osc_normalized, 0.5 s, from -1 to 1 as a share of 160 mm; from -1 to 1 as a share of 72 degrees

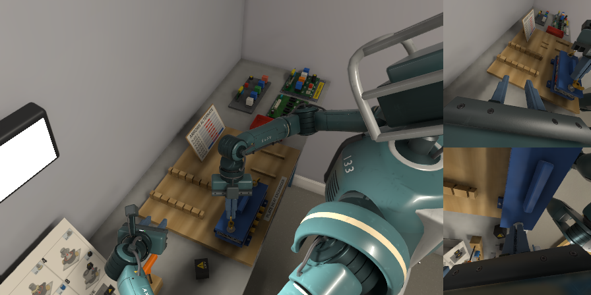R 358 104 130, -23 29 -93, -78 -63 0, 3. L 489 270 165, 37 -74 -56, -89 -45 0, 34. Base. Camera 69 565 946, 41 -57 -71, -80 -60 2

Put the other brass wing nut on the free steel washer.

[-0.002, -0.001, -0.070, 0.007, 0.000, 0.000, 1.00, 0.000, 0.000, 0.000, 0.000, 0.000, 0.000, 0.38, 0.000, 0.000, 0.000]
